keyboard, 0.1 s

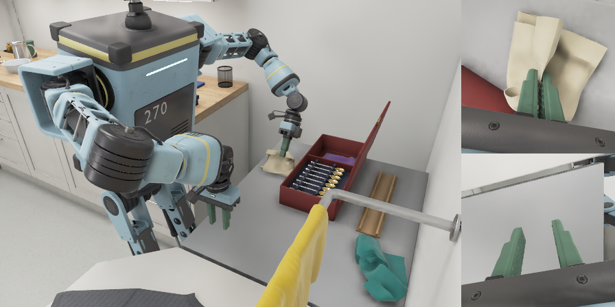R -47 649 738, 1 100 -1, -86 1 51, 34. L 189 697 1181, -28 85 -44, 44 52 73, 4. Base. Camera 750, -1 50 86, 100 2 0

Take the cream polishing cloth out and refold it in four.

L> f4 w1 x4
